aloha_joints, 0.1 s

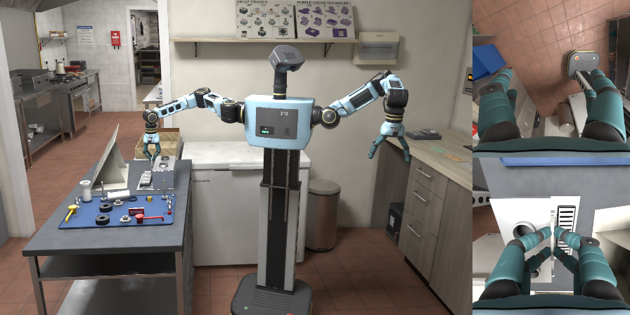R joints 80 138 -98 95 97 -74 24, 82 -665 170, 1 0 -100, 37 -93 0, 0, tips 19 -5 130, 19 9 131, -19 8 130, -19 -6 130. L joints 20 129 -21 106 -54 84 -90, 344 478 368, 0 0 -100, 0 -100 0, 112, tips 19 66 131, 19 -66 131, -19 -66 131, -19 66 131. Torso joints 832. Base. Camera 1867 301 820, -91 -26 -31, -27 96 1
[0.342, 2.245, -0.358, 1.845, -0.945, 1.467, -1.570, 1.00, 0.019, 0.066, 0.131, 0.019, -0.066, 0.131, -0.019, -0.066, 0.131, -0.019, 0.066, 0.131, 1.393, 2.404, -1.714, 1.661, 1.688, -1.292, 0.425, 0.00, 0.019, -0.005, 0.130, 0.019, 0.009, 0.131, -0.019, 0.008, 0.130, -0.019, -0.006, 0.130, 0.832, 0.000, 0.000, 0.000]

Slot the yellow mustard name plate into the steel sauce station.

[0.343, 2.245, -0.359, 1.845, -0.945, 1.467, -1.570, 1.00, 0.019, 0.066, 0.131, 0.019, -0.066, 0.131, -0.019, -0.066, 0.131, -0.019, 0.066, 0.131, 1.394, 2.405, -1.720, 1.660, 1.686, -1.287, 0.428, 0.00, 0.019, 0.021, 0.113, 0.019, -0.032, 0.098, -0.019, -0.031, 0.098, -0.019, 0.031, 0.099, 0.832, 0.000, 0.000, 0.000]
